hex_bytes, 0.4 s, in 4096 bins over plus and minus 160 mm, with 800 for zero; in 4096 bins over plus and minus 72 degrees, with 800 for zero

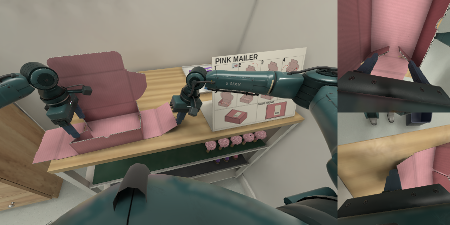R 43 444 368, -24 97 -7, -94 -25 -25, 0. L -342 401 313, 0 100 -1, 23 -1 -97, 84. Base. Head -11 47. Camera 1343, 0 73 68, 100 0 0

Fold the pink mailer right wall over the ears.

7F39E67AD6E8800801FF28008008008008008003E3800800800800800
